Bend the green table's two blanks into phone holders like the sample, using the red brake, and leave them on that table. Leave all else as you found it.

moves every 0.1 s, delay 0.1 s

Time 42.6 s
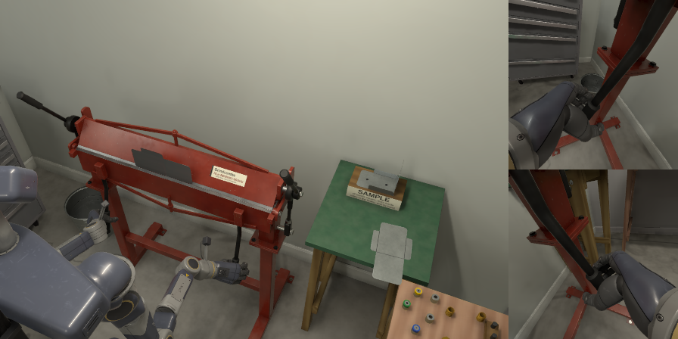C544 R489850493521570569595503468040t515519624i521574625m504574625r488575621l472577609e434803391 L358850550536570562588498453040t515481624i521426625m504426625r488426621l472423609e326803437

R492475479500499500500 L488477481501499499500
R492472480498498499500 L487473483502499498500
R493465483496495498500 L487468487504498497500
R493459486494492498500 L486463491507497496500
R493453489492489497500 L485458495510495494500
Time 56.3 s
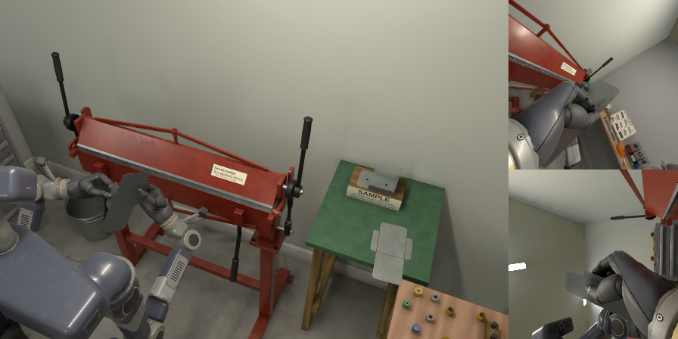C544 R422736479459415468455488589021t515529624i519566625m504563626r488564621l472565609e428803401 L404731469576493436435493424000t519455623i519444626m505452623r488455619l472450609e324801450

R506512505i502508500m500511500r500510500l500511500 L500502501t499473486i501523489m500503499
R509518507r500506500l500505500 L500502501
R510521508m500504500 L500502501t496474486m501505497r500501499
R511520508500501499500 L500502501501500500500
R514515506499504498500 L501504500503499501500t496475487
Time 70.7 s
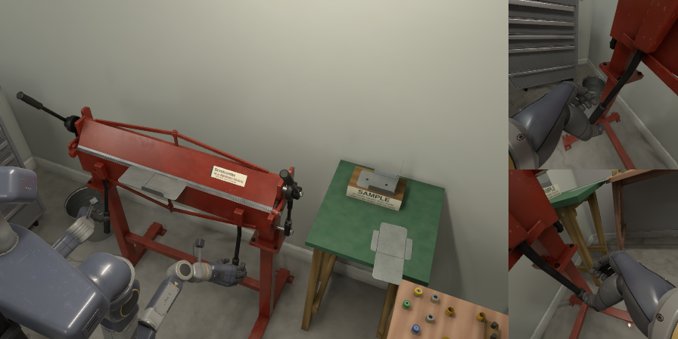C544 R487837483524566571594503466040t515519624i521574625m504574625r487575622l473577610e422804384 L356837539538571559585497448039t515481624i521426625m504425625r487425621l473423609e325804425

R502527520496498501500 L502527521501496499500
R504523520 L506523520500498500500
R504516515 L506516515
R503509509 L505510508
R502503503 L503504503
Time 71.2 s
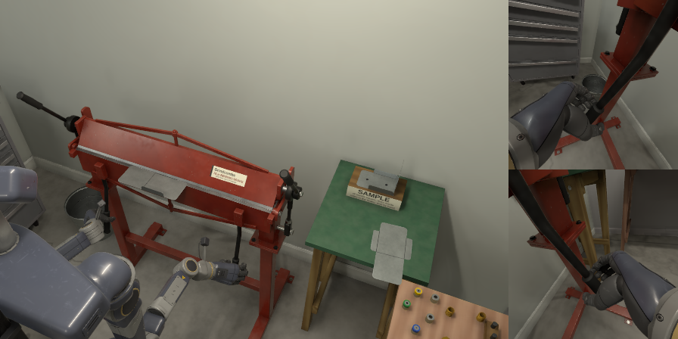C544 R489850493522569569595502468040t515519624i521574625m504574625r487575622l473577610e426804394 L357850549536570562588497453039t515481624i521426625m504425625r487425621l473423609e325803437

R500501500
hold
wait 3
L500500500
R500499500 L501500500
L501500500
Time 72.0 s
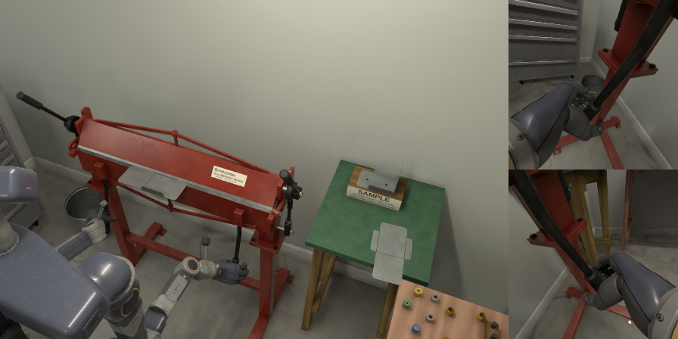C544 R489851493522569569595502468040t515519624i521574625m504574625r487575622l473577610e426804394 L358851550536570562588497453039t515481624i521426625m504425625r487425621l473423609e325803438

hold
hold
hold
R501503503t500505500i500495500m500496501r500494500l500497500 L501502502t500495500i500505500m500505500r500505500l500504500
R502506506 L503506505
R502507507t500505500i500494500m500495500r500494500l500497500 L504507507i500505500m500505500r500504500l500504500e498498514
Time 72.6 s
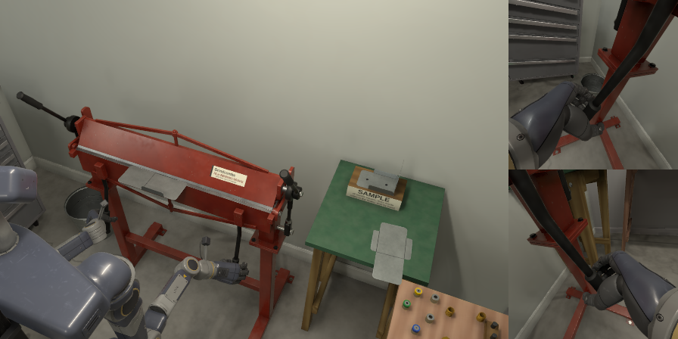C544 R489852495522569569595502468035t515522624i521572626m504572625r487572622l473575610e427803396 L358852551536570562588497453034t516478624i521429625m504428625r487428621l472425610e326803440

R502506506t500504500i500494500m500494500r500494500l500496500 L503506506t499496500i500505500m500505500r500504500l500504500
R501503504t500504500i500494500m500494500r500494500 L501503503i500505500m500505500r500504500l500504500
Rt500504500i500494500m500495500r500494500l500496500 Lt500496500i500505500m500505500r500504500l500505500
Rt500504500i500494500m500494500r500494500l500496500 Lt500496500i500505500m500505500r500504500l500505500
Rt500504500i500494500m500494500r500494500l500495500 Lt500496500i500505500m500505500r500504500l500506500
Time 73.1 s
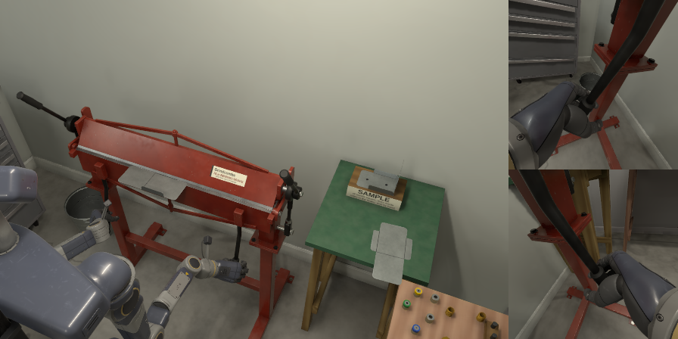C544 R490854497522569569595502468020t515528624i521562626m504564626r487562622l473570610e428803398 L360854553536570562588497453021t515472624i521437625m504436625r487434621l472432610e325803443

Rt500504500i500494500m500494500r500494500l500495500 Lt500496500i500505500m500505500r500504500l500506500
Rt500505500i500494500m500494500r500494500l500494500 Lt500496500i500505500m500505500r500504500l500501500
Rt500505500i500494500m500494500r500494500l500494500 L500500499t500496500i500505500m500505500r500504500
Rt500505500i500494500m500494500l500499500 Lt500496500i500505500m500505500r500504500
R498499497t500505500 L499499496501499500500t500496500i500505500m500505500r500505500
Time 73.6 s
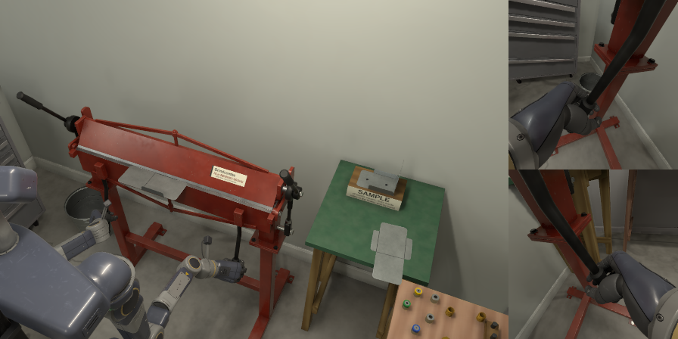C544 R490854497522569569595502468003t515535624i521553626m504554626r487553622l472563610e428803398 L360854553536570562588497453007t515466624i521444626m504444625r487441621l472435610e325803443

R497498493500502500500t500505500l500501499 L497497493501497500500t500495500i500504500m500505500r500505500
R494495486500504499500t500505500 L494495487501496500500t500495500i500501500r500505500
R491492480500505498500t500507498i499492498m500497499r501497499l500499500 L492492481502495501500t500495500r501500500
R488489473500507497500t502520492i498485494m501494497r501494497 L489489474502493502500t500499500i499504499r501502499l500502499
R486485467499508496500t503532485i497476490m501492496r501491496l500498500 L486486469502492503500t501487495i499512496m501503498r501506497
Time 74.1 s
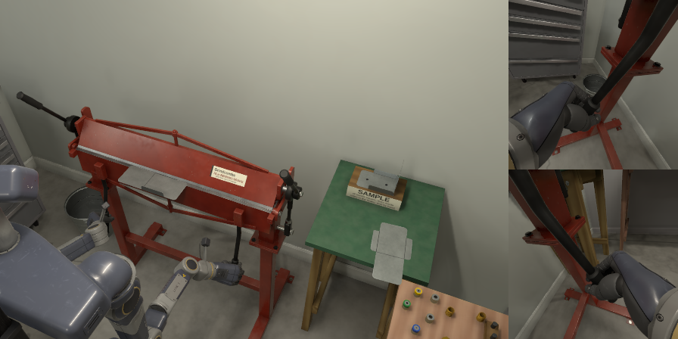C544 R489852492527569567593501463002t516536626i522557627m504549625r487555624l472564609e426804393 L357852548531569566591499458001t515463625i522444627m504449625r487441623l472435610e325804436

R485481464498508495500t503534483i497474489m501494496l500497499 L485482467502492505500t502474488i498520492m501506496
R485478464498509494500i497476489r501494497 L485480467502492506500t504467483i498524489m501508495r501507497
R486475465497508493500t503530485i497478490 L485477469503492507500t504470485m500506497l501502500
R488473466496508493500t503529486r501497499l501498500 L484474470503492508500t503473487r500503499
R489470467495507492500 L484471471502493509500i499521491l501503500
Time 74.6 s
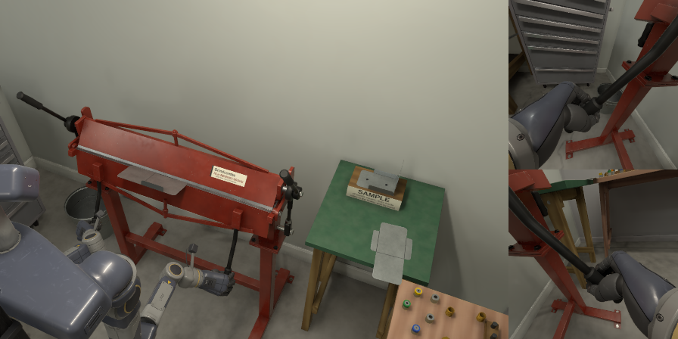C544 R483845475541570559587491451000t516541623i523553626m505544622r488549621l472562609e422803381 L349845533514569571595510471000t516458623i520446626m504454623r488448620l472436609e324803423

R490468468494507491500 L484469472502493510500
R491465469493506491500 L484467473502494511500
R491463470492505491500 L484465475501495512500t504471486i498521491r500501500
R492461472492505490500 L485462477501495513500
R493460473491504490500 L485461478501496513500
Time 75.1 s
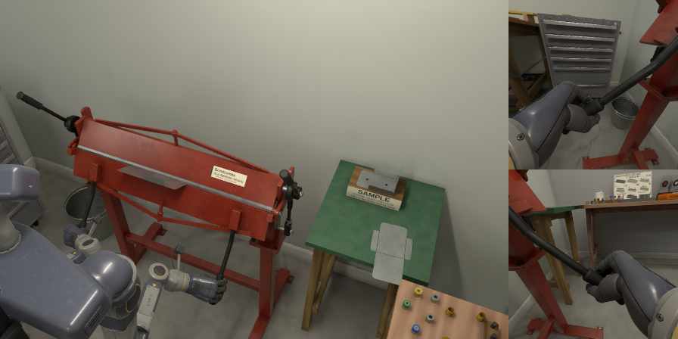C544 R478833461555571544579472446000t515538624i523553626m505544622r488547620l473560609e420802375 L342832519494571570594528480000t514461623i521445626m504455622r488449620l473438609e323802415

R494458475490503491500 L485459480500497514500
R494456476490503491500 L486457482499497514500
R495455478489502491500 L487456484499497515500
R497454480488501491500 L487455486499498515500
R498452482488501491500 L488453488499499515500
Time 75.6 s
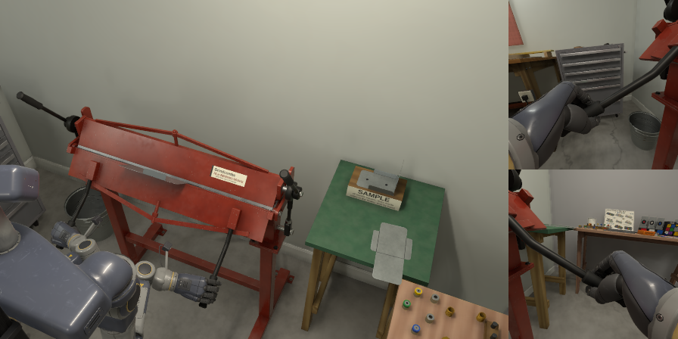C544 R474817450567570526571450452000t514533625i522551626m505542621r488547620l473560609e420801371 L337816509473570566584550481000t513465624i520447626m504456622r488449620l473438609e321801411

R499452484487501491500 L488452490498500516500
R500452486487500492500 L489452492497500516500
R501451488486500492500t507541483i497483492r500499500l500499500 L490451494496500516500
R502451490486500492500 L490450496496500516500
R504451492485499493500 L491450498496501516500t508458483r500501500l500501500
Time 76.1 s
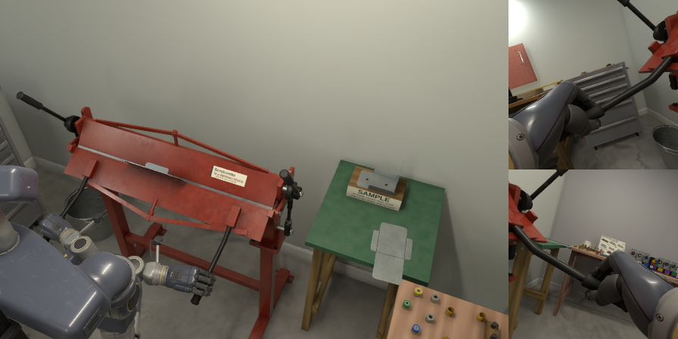C544 R472797443576564507563429469004t511526625i521548625m505542621r488546620l473560609e422801371 L333797503454565560566571474003t511472625i520450625m504457621r488449620l473438609e320801411

R506451494484499493500 L492450501495501517500
R507451496484499493500r500499500l500499500 L492450503495501517500
R509452498484499493500t508548482 L493451506495501517500
R508454500484498494500 L493454508494501517500
R508457501485498494500r500499499l500499500 L494457509494502515500r500501500l500501500
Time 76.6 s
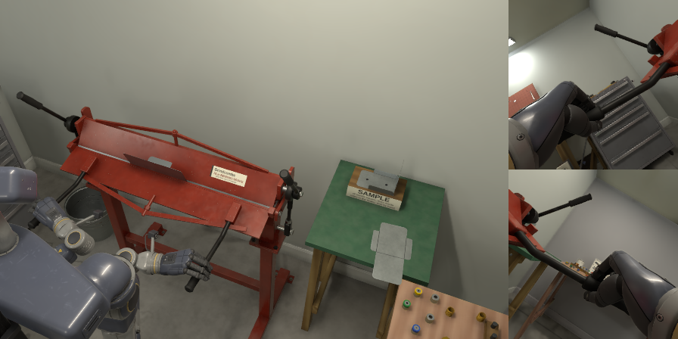C544 R473777441583555491555416497005t513523626i520544623m505542621r488545620l473559609e423802376 L332777502436555554541583462004t513475626i520454624m504458621r488450620l473439609e320802418

R509461502487499495500 L495460508495502514500
R508465503489499496500 L496465508496501512500i499511494
R505469504490498497500t505540484l500499500 L498469507496501510500r500502499l500501500
R504474503492499497500 L499474506497501508500i499510495
R504478503494500498500 L499478506498501506500
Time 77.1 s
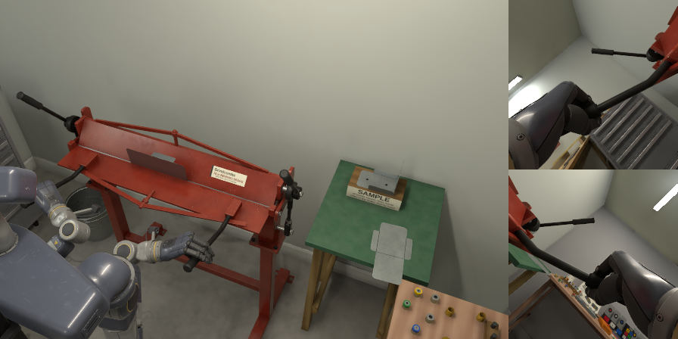C544 R475762443588544481547414519000t514532624i520543623m505542621r488544619l472557609e424803380 L331762505426544551519586453000t515467624i522456622m505458621r488452620l473441609e322803423

R503483502496500499500l500499500 L499482505498501503500l500501500
R502486502 L499485503499500501500
R502489501500500501500
Rl500499500 Ll500501500
L499490502
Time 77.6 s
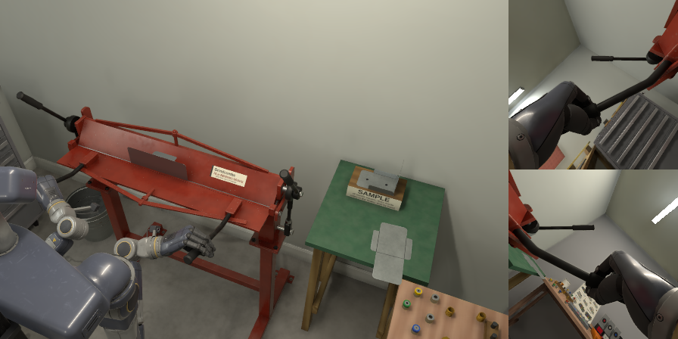C544 R476759443589541479545414525000t514533624i520543623m505542621r488544619l472556609e424803382 L331759506424541550513586450000t515466624i520456623m504458621r488453619l472442609e322803425

hold
Rt503528490i499492496 L499491502t503472489i500508496
R500495500503501501500t501510498i500497499 L498494501501499497500t501490498i500503499
R500499499505501502500t500499500i499501500m500501500r500501500l500501500 L498498499502499495500t500501500i500499500m500499500r500499500l500499500
R499507497509501504500t500499499i499502500m500503500r500502500l500503500 L498506497503498492500t500501500i500497500m500497500r500498500l500497500
R497514495513502505500t500502499i500504501m500504501r500504500l500504500 L497514495505498488500t500497499i500495501m500496501r500496500l500496500
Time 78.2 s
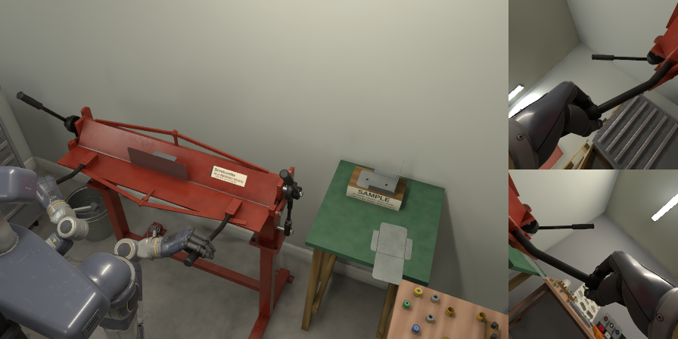C544 R476762443588543481547414519007t514521625i520544623m505544621r488545619l472557609e423803380 L330762505426544551518586453008t514479626i520455622m505457621r488452619l472442609e322803423

R496521494516502506500t501507499i500505501m500504501r500504500l500504500 L498521493507498484500t500493498i500495500m500496500r500495500l500496500
R495526494518503507500t501511499i500503500l500503500 L498525493508497482500t501488498
R496528495520503507500t501516498 L498529494509497481500t501484498e501498489
R497528496520503507500t500521498 L498529495509497481500t501479498
R498528497520503507500t500524497 L499529497508497481500t501476497
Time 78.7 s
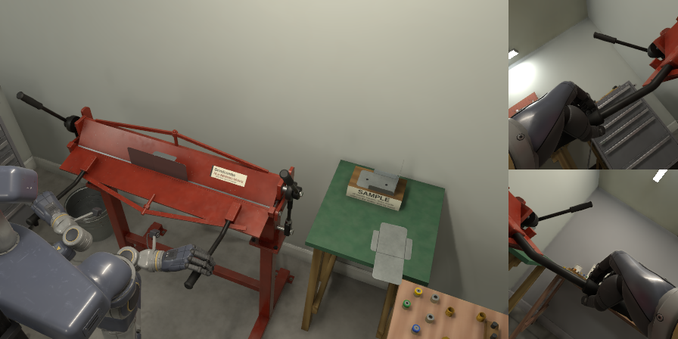C544 R474780441583556494555417491020t514513625i521548623m505547622r488549619l472561609e422802373 L331780503439556556545583466019t515486625i520450622m505453621r488447619l472438609e321802414

R499528498520503508500t500527496 L499529499508497481500t501474496
R500528500519502508500t501528495 L499528501508498481500t501474495
R500527502518502508500t501529494 L500528502507498482500t501473495
R502527503518502508500t501529494 L500528504507498482500t501473494
R503527504518502508500t501529493e494499500 L501526505507498482500t501473494
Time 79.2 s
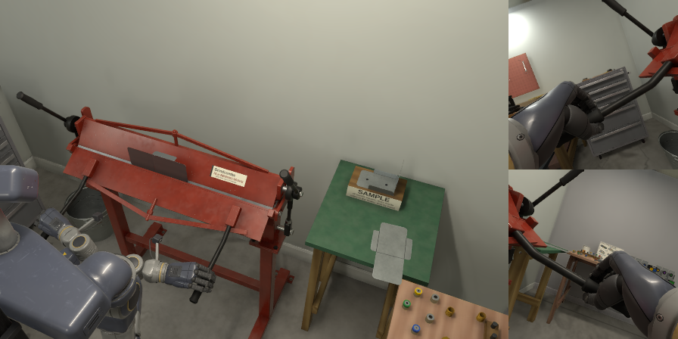C544 R474800445575565512564432465011t514522625i521548623m505547622r488549619l472561609e421801371 L333800505457565563570568478010t515477625i520450622m505453621r488447619l472438609e321801410

R504526505517501507500t502528493 L501526506506499483500t501474493
R505526507516501507500t501527493 L502526508505499483500t501475493
R505526508515500508500t501525493 L503525510505500483500
R506525510515500509500 L503525512505500484500t500479494
R507524511514499509500 L504524513504501485500t500481494i499501500
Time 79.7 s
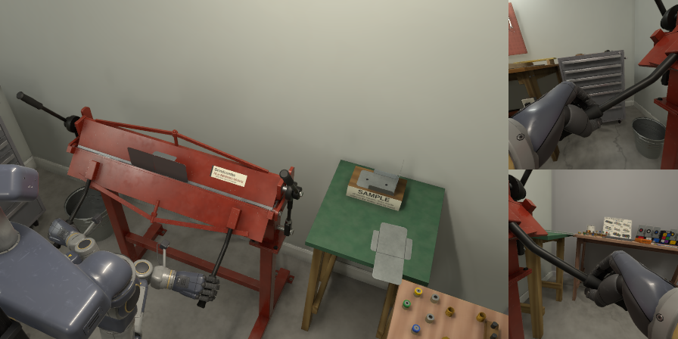C544 R475819452566568530572453449004t515530624i521550624m505547622r488549619l472561609e420801372 L337819512477568569587547483003t516469624i520449623m504453621r488447619l472438609e322801412

R508524512513498508500 L505524514503502485500
R508523514512498508500t500520493 L505523515502502486500t499483494
R508522515511498508500i499497498 L506522516501502487500i500503500
R509522516510497508500t500518493i499496498 L507522518501503487500t499485495i500504499
R509522518509496508500t500516494m500500499 L508522519501504487500t499487495
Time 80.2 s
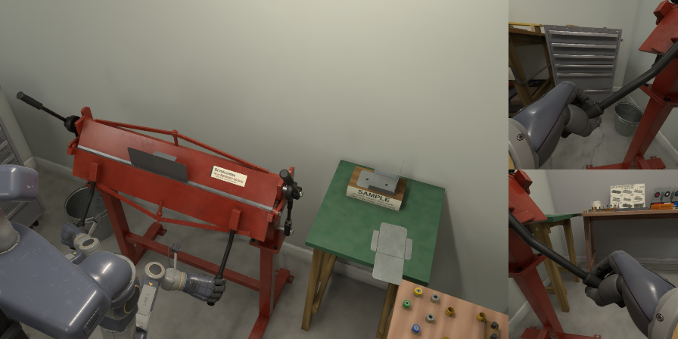C544 R479834464555569547580475445001t515534623i520551624m505548622r488550620l472561609e420802377 L343834522497569572595525480002t516466623i519447624m504451622r488447620l472438609e323802418

R509520519508495508500t499514495i500495498 L509521520500505489500t498488496i501506498r500501500
R509519520507494508500 L510520521499506490500t498490497i501506498
R509519522506494507500t498511496i500494498r500498499 L510519522499506490500t498492498i501507497m500503499
R509518523506494507500t498509497 L511518523499507491500t498494498i500507497
R509517524504493507500t497507498i500494498r500496498 L513517524498507493500t498495499i500507497r500503499
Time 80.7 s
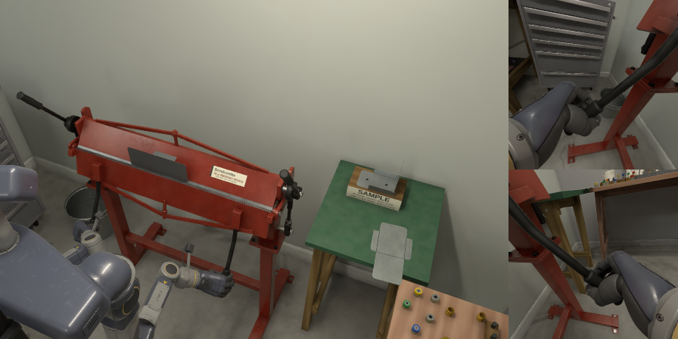C544 R484845478540568561587492451000t515536622i520551624m505549621r488553621l472562609e423803385 L350845536517568571595508470000t515464622i520449624m504451622r487445621l472437609e324803427

R509515524503492506500t497505498i500493497r500495498 L513515524498508494500t498497499m500503498
R508513523502492505500t498503499m501499499r501494497 L513512522498508495500t499499500i499506497r500505498l500501500
R507511521501493504500t499501500m501499500r501493496l500498500 L512510520498507496500t499501500i499506497
R505508518500494503500t499500500m500499500r501492496 L511508517498506498500t500503501r501506497
R504506516500495503500t499498501r501491496 L510506515498505498500t500504501
